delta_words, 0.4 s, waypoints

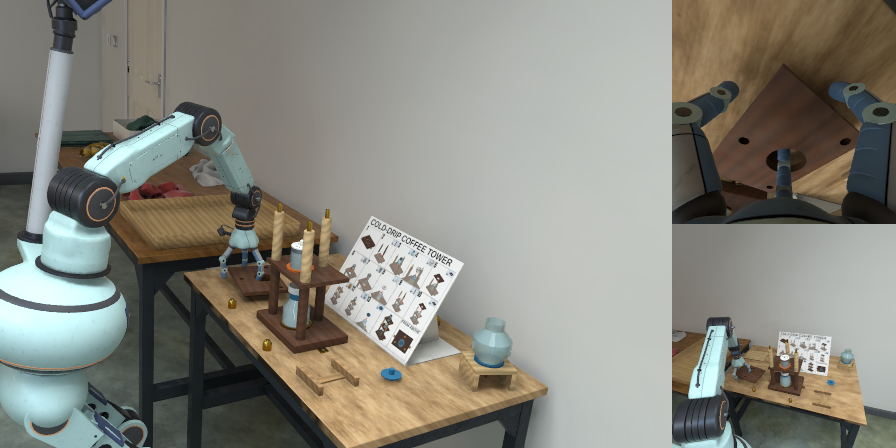R -226 805 1985, 0 100 1, 85 0 52, 107, tips 0 -62 146, 53 31 146, -53 31 147. Base. Camera 839, 3 30 95, 100 -9 0

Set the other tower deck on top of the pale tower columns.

R right 0 close 34t500515500i488493500m518490500 B500500500
